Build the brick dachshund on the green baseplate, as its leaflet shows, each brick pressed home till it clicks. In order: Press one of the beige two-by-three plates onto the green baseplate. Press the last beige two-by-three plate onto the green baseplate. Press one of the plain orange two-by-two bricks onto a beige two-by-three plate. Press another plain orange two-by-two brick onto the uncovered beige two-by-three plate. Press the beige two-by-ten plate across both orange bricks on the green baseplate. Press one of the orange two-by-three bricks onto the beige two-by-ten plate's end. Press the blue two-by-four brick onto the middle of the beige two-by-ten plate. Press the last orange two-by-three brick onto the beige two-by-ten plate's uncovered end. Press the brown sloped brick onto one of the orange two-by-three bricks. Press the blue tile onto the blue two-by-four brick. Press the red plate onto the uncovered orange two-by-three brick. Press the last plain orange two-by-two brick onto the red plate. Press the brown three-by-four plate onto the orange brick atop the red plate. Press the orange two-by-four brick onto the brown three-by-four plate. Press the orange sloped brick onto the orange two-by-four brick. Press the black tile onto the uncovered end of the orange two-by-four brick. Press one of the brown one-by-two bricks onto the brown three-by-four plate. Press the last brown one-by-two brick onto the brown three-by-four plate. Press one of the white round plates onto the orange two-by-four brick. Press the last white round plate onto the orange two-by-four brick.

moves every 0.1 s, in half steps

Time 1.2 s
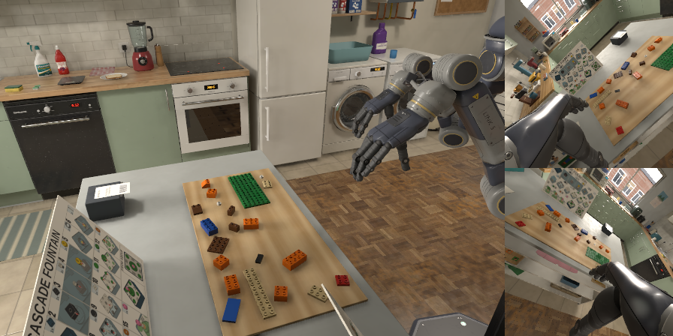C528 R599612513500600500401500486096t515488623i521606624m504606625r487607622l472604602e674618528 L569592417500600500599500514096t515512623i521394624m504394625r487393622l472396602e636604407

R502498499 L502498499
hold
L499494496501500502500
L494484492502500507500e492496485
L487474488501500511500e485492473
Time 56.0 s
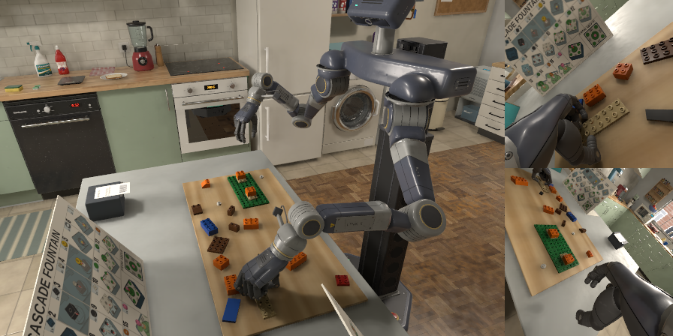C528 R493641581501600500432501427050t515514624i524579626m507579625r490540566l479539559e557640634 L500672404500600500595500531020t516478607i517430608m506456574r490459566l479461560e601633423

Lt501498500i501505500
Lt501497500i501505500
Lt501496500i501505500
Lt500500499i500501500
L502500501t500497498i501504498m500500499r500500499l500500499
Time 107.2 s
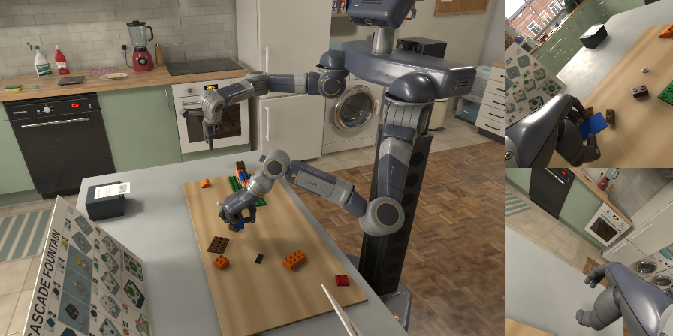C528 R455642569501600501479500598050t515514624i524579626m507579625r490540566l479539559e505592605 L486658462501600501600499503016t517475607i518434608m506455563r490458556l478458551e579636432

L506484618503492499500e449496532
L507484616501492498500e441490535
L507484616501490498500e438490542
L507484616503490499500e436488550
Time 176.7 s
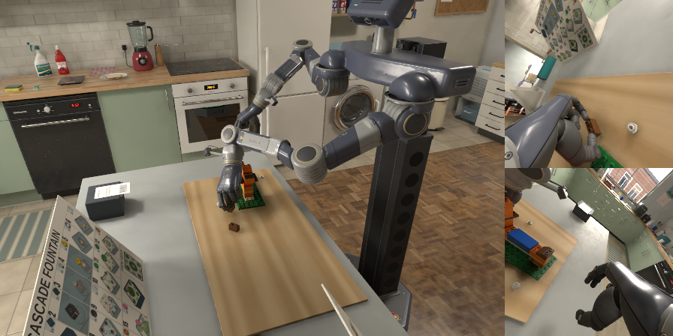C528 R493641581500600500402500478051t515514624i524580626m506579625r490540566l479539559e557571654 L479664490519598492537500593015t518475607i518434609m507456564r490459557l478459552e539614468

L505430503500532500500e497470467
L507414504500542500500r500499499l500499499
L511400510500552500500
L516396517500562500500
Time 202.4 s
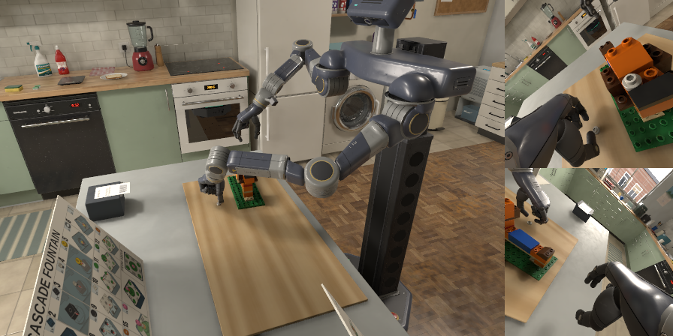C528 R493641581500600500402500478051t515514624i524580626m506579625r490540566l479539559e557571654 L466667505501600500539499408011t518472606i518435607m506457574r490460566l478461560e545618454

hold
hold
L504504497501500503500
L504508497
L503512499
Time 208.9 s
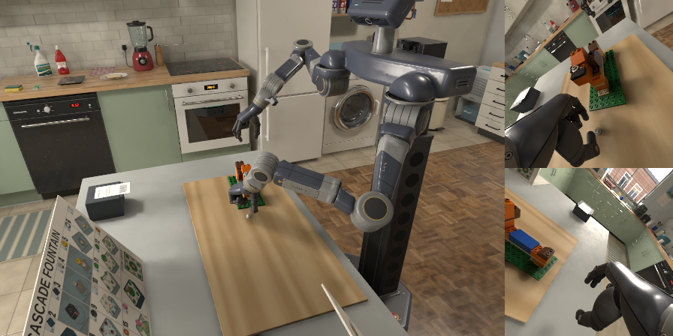C528 R493641581500600500402500478051t515514624i524580626m506579625r490540566l479539559e557571654 L492665485500600500561500421012t518472607i518434608m506456574r490460566l478460559e574633433

L501514498
Ll500501501
L502500501500500500500
hold
hold
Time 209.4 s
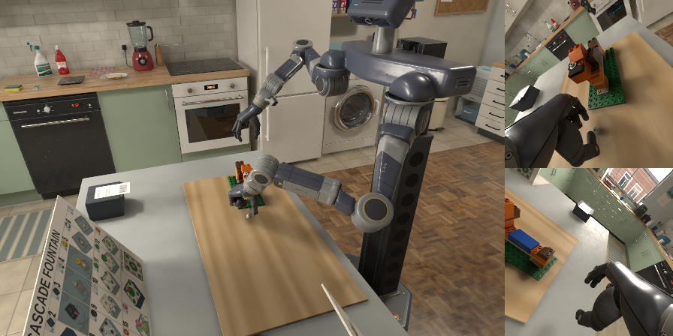C528 R493641581500600500402500478051t515514624i524580626m506579625r490540566l479539559e557571654 L492666485500600500562500421012t518472607i518434608m506456574r490460566l478461560e575634434

L503504499e500496496
L504510497501500498500
L504514497
L504514502
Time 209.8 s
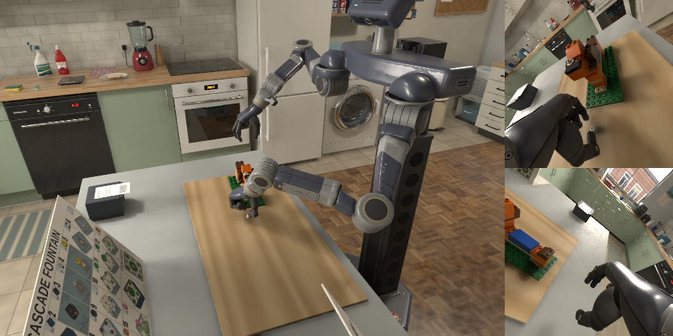C528 R493641581500600500402500478051t515514624i524580626m506579625r490540566l479539559e557571654 L492669485501600500562500421012t518472607i518434608m506456574r490460566l478461560e575634433

L502512501
L503510499
hold
hold
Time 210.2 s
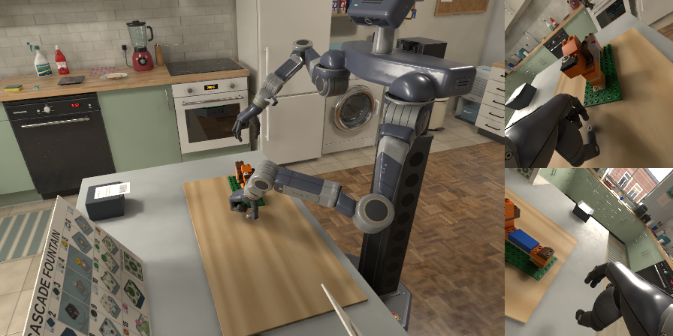C528 R493641581500600500402500478051t515514624i524580626m506579625r490540566l479539559e557571654 L492671485500600500562500421012t518472607i518434608m506456574r490460566l478461560e576635434

hold
Lt500495500i500505500
hold
Li501505500
Lt500498500i501505500
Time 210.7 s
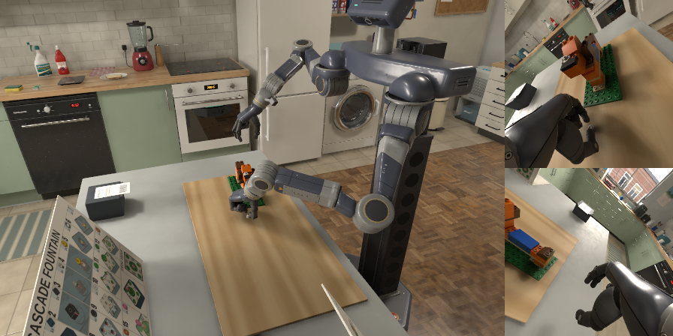C528 R493641581500600500402500478051t515514624i524580626m506579625r490540566l479539559e557571654 L492671485501600500562500421004t518467607i518439608m506456574r490460566l478461560e576635434

Li501505500
Lt500498500i500505500
Lt500497500i500505500
Lt500497500i500505500
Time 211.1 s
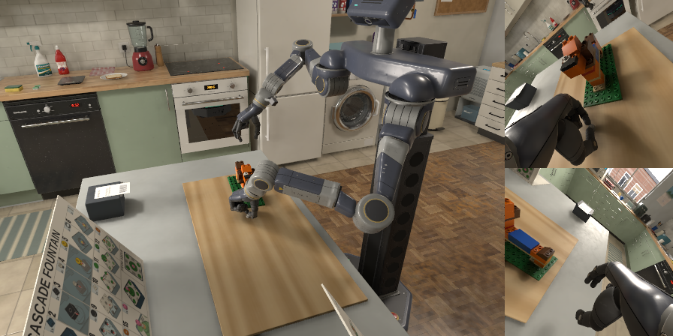C528 R493641581500600500402500478051t515514624i524580626m506579625r490540566l479539559e557571654 L492671485500600500562500421000t518465607i519445608m506456574r490460566l478461560e576635434

Lt500497499i501505499
Lt500500498i501503498
Lt500497497i501504496m500500498r500500498l501499498
Lt501495497i501505496m500500497r500500497
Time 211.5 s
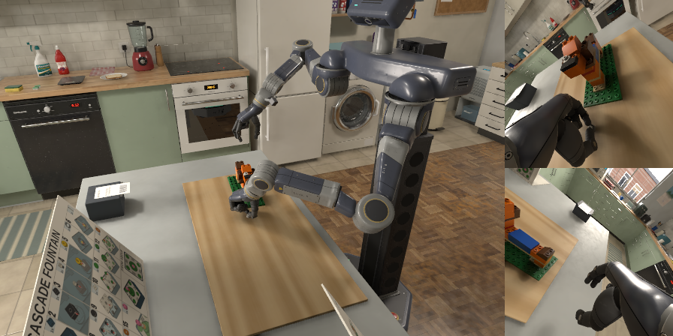C528 R493641581500600500402500478051t515514624i524580626m506579625r490540566l479539559e557571654 L492671485501600500562500421000t517466606i519446608m506456573r490460565l479461559e576635434

L502498501m500500497l501499497
L502492501t501494497i501506497m500500497r500500497
L503486499m500500497r500500497l500500498
L503480499m500500497r500500497l500500498
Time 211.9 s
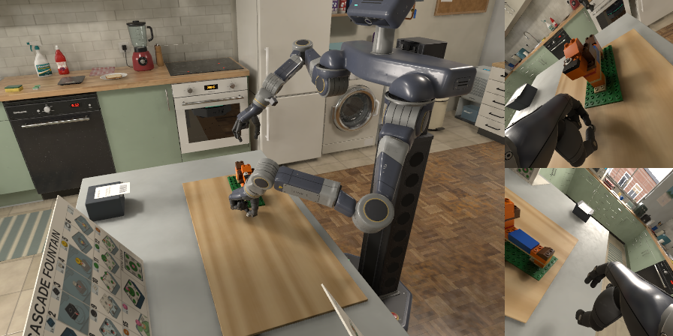C528 R493641581500600500402500478051t515514624i524580626m506579625r490540566l479539559e557571654 L493669485501600500562500421000t518466607i519446608m507456569r490460562l479460556e575635434

L501482498
Lt501493497m500500497r500500497l500499498
hold
Lm500500497r500499497l500499498
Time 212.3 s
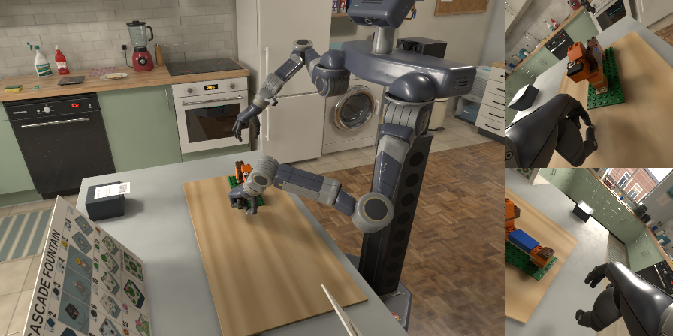C528 R493641581500600500402500478051t515514624i524580626m506579625r490540566l479539559e557571654 L492667485500600500562500421000t518466607i519446608m507456566r490460559l478459554e575634433

hold
L502488501500496500500m500499498l500499498
L504466502500490500500m500499498r500499499
L504442505500482500500
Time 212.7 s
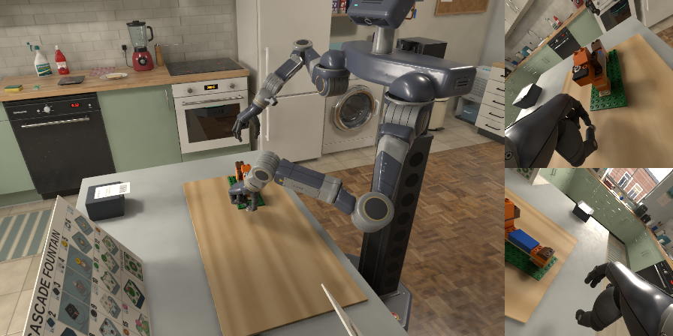C528 R493641581500600500402500478051t515514624i524580626m506579625r490540566l479539559e557571654 L493663485501600500566500425000t518466607i519446608m507455563r490459557l478458551e575633433

L505420507500474500500e487472486
L506408519500462500500r499499499e478466486
L510410532500450500500e469466495
L514428546500440500500e460472508
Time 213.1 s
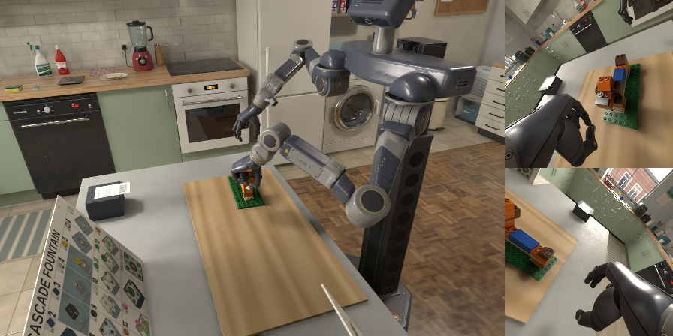C528 R493641581500600500402500478051t515514624i524580626m506579625r490540566l479539559e557571654 L494644491500600500586500449000t518466607i519446608m507455563r490458556l478458551e570627431

L514454555500432500500e451478524
L515476558500428500500e444484538
L514486555502430501500e440488550
L515494549502438501500e442488555
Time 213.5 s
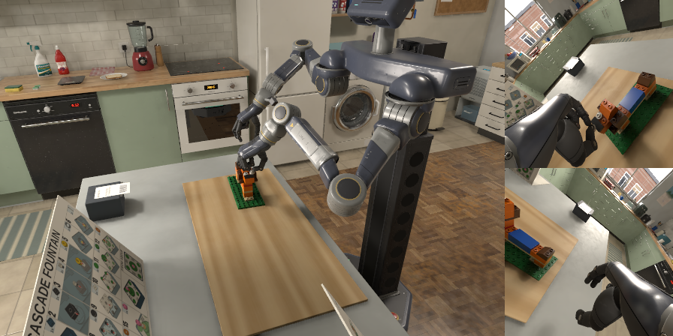C528 R493641581500600500402500478051t515514624i524580626m506579625r490540566l479539559e557571654 L497639503500600500600500498000t518466607i519446608m507455563r490458556l478458551e559623438

L513498540500450500500
L508502527500464500500
L506510514501478498500
L503512506
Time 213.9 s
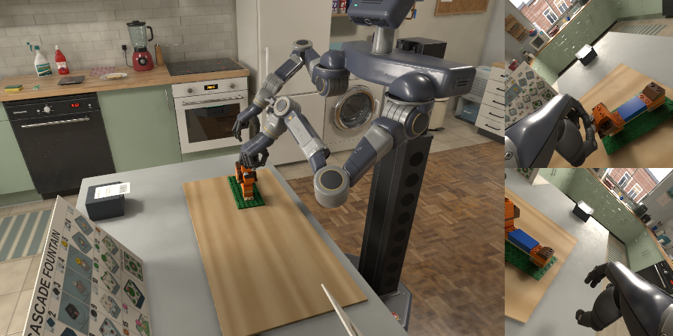C528 R493641581500600500402500478051t515514624i524580626m506579625r490540566l479539559e557571654 L498640508500600500598500522000t518466607i519446608m507455563r490458556l478458551e551622447

L504506502500498500500
hold
hold
hold
L499504497
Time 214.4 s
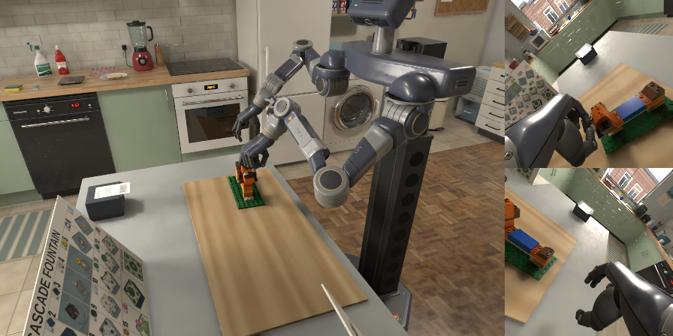C528 R493641581500600500402500478051t515514624i524580626m506579625r490540566l479539559e557571654 L498641509500600500598500522000t518466607i519446608m507455563r490458556l478458551e551622448

L497508496
L496506495
L496502495
L495500497
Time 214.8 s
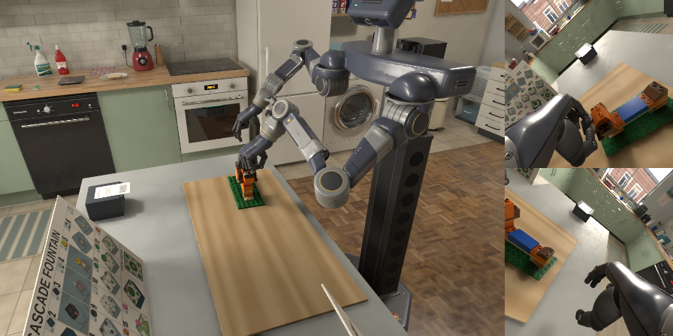C528 R493641581500600500402500478051t515514624i524580626m506579625r490540566l479539559e557571654 L497642508500600500598500522000t518466607i519446608m507455563r490458556l478458551e551623448

L493500496
L495500497
L496500498
L498500499
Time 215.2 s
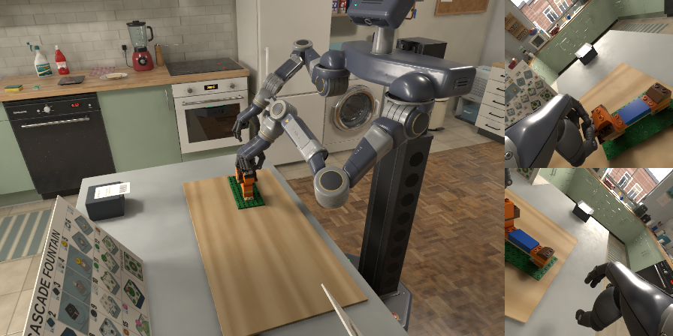C528 R493641581500600500402500478051t515514624i524580626m506579625r490540566l479539559e557571654 L495642508500600500598500522000t518466607i519446608m507455563r490458556l478458551e551623448

L499500497
L501502498
L503504499
hold
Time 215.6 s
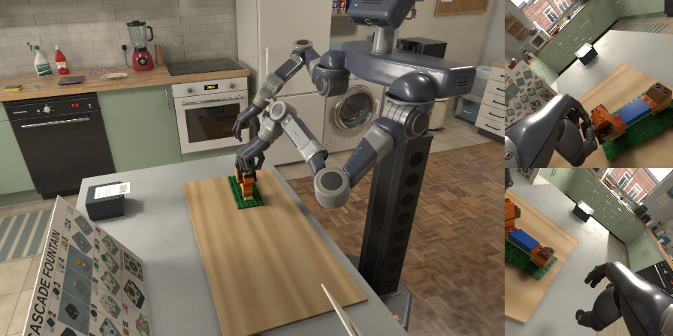C528 R493641581500600500402500478051t515514624i524580626m506579625r490540566l479539559e557571654 L495643508500600500598500522000t518466607i519446608m507455563r490458556l478458551e551623448

hold
Lt501495497i501504498r500499500
Lt500498499i500501499
L503498499t500501500i500499500r500501500
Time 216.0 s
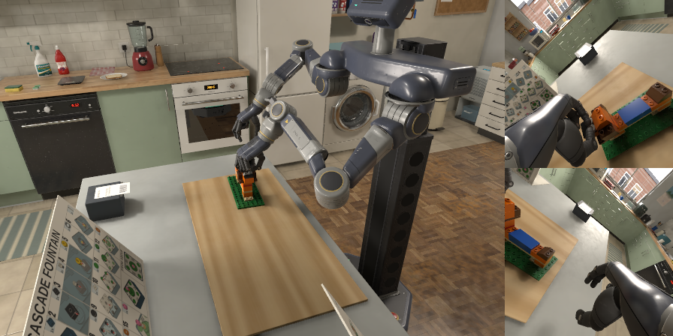C528 R493641581500600500402500478051t515514624i524580626m506579625r490540566l479539559e557571654 L495643508500600500598500522000t518466607i519446608m507455563r490457556l478458551e551623448

Lt500503500i500498500r500501500
Lt500505501i500496500
Lt500503500i499493500m500501504r500500503l501502502
Lt500500499m500502507r500501504l500501502
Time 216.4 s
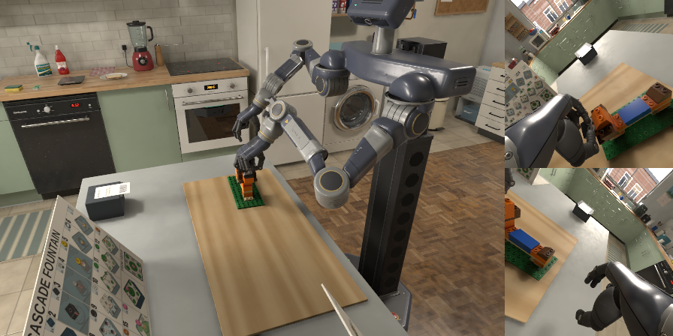C528 R493641581500600500402500478051t515514624i524580626m506579625r490540566l479539559e557571654 L495643508500600500598500522006t518469607i519440608m507456565r490459558l478459552e551623448

Lm500501509r500503504l501502505
Lr500501506l500501504
Lt500499500m500499504
Ll500500502
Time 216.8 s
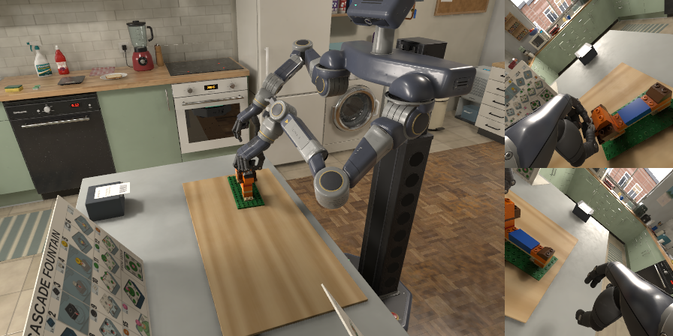C528 R493641581500600500402500478051t515514624i524580626m506579625r490540566l479539559e557571654 L495643508500600500598500522006t518468606i518438608m507456573r490460564l478461557e551623448

L504494497m500500502r500500502
L505490498r500500502l501500502
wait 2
Ll500500501
hold
Lt500496500i501505499
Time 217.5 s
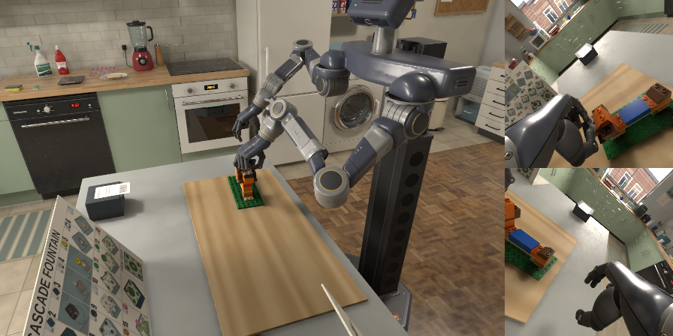C528 R493641581500600500402500478051t515514624i524580626m506579625r490540566l479539559e557571654 L495642508500600500598500522005t518467606i518438608m507457574r490460566l479461559e551622448

hold
L503502499t500496500i501505500
L503506499i500504500
L501512498i500504500
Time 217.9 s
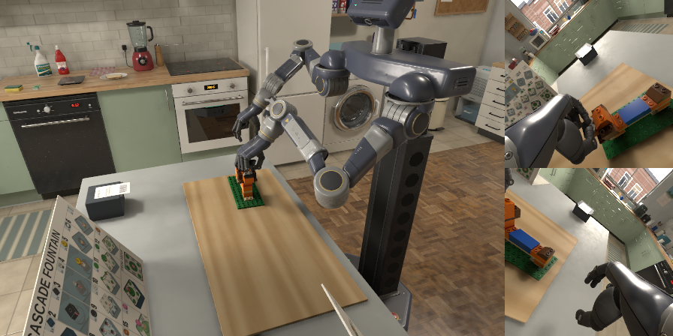C528 R493641581500600500402500478051t515514624i524580626m506579625r490540566l479539559e557571654 L495642508500600500598500522000t518464606i519443608m507457574r490460566l479461560e551623448

L501512498t500499500i500505500
L504510497t500498501i500499500
L505508498i500499500
Lt500497501
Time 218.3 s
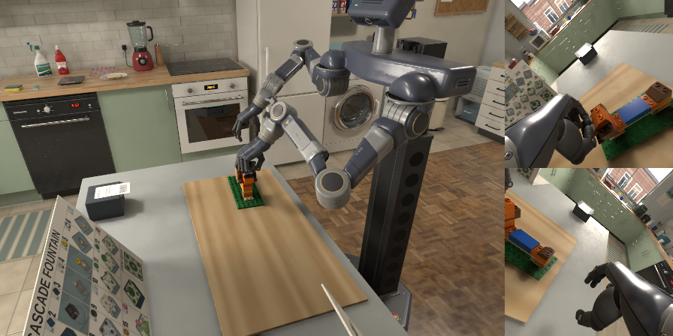C528 R493641581500600500402500478051t515514624i524580626m506579625r490540566l479539559e557571654 L495643508500600500598500522000t518461605i519446608m507457574r490460566l479461560e552624448

L503502499
L501496498t500498501
L501492498t500497501e496490498
L503490499t500499499i500503499m500500499r500500499e496490498
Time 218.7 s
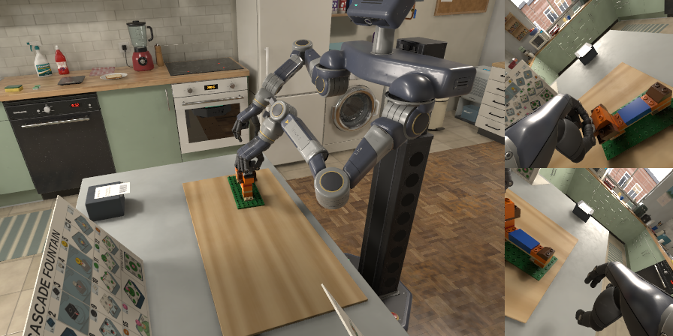C528 R493641581500600500402500478051t515514624i524580626m506579625r490540566l479539559e557571654 L495643508500600500598500522000t518459606i519445608m507457574r490460566l479461560e551623448

Lt501497498i501505498m500500497r500500497l500500498e496492498
Lt501496497i501506497l501500497
Lm500500497r500500497
Lm500500497r500500497l501499497
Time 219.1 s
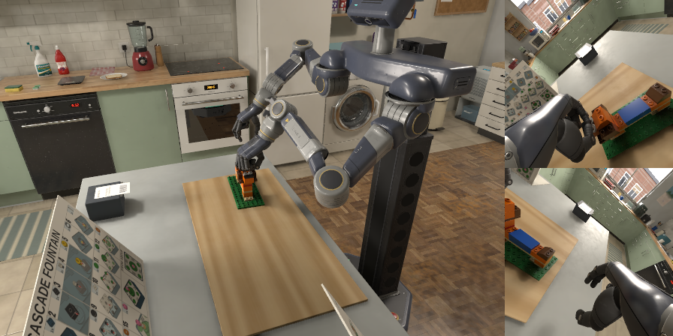C528 R493641581500600500402500478051t515514624i524580626m506579625r490540566l479539559e557571654 L495642508500600500598500522000t518458606i519447607m507457571r490460563l479461557e551622447

Lm500500497r500500497
L503506499t500499500i500501500m500500497r500500497l500500498
L503514499m500500497r500499498l500500498
L502514496t500500499m500499498
